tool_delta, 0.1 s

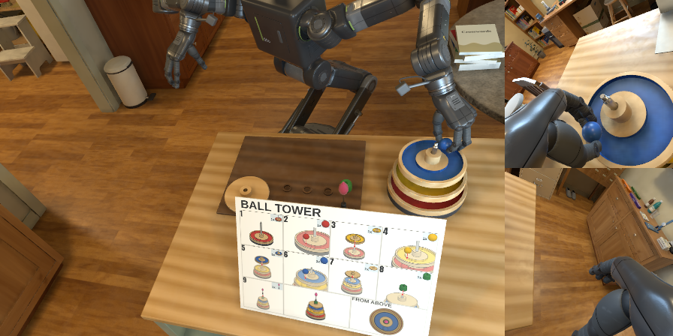R -325 623 1020, 0 100 0, -75 0 -66, 96, tips 15 -12 123, 21 106 124, 4 106 125, -13 107 122, -28 104 102. L 369 734 682, 1 100 0, -48 0 88, 25, tips 15 -28 124, 24 -68 125, 6 -68 125, -10 -42 56, -22 -42 51. Base. Camera 885, -14 73 67, 98 19 0

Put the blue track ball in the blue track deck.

R500500500 L500500508500500500486t501496499i500502499m500502499r500500500l501501501 B500500500
